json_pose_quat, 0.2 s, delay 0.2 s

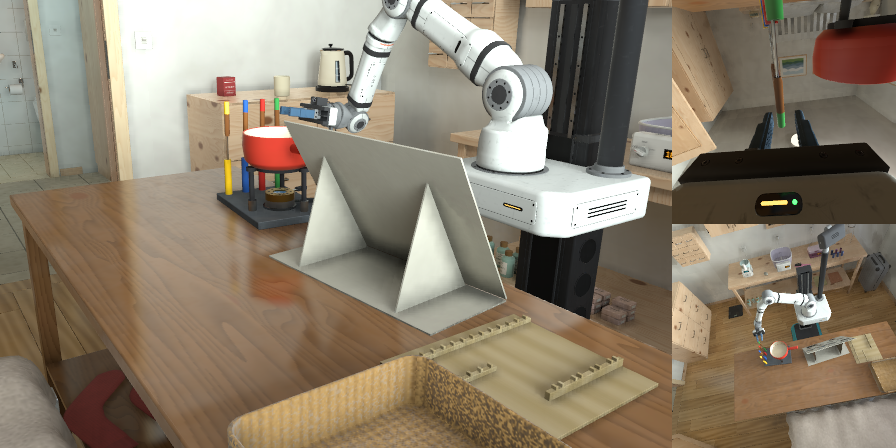R 316 -528 217, 98 9 15, -9 100 0, 30. Base. Camera 1126 914 449, -53 -79 -31, -83 55 1
{"arm": {"position": [0.316, -0.528, 0.217], "rotation": [0.758, -0.029, 0.650, 0.034], "gripper": 0.030}, "base": [0.000, 0.000, 0.000]}

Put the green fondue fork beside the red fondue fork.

{"arm": {"position": [0.264, -0.533, 0.263], "rotation": [0.630, -0.036, 0.775, 0.028]}}
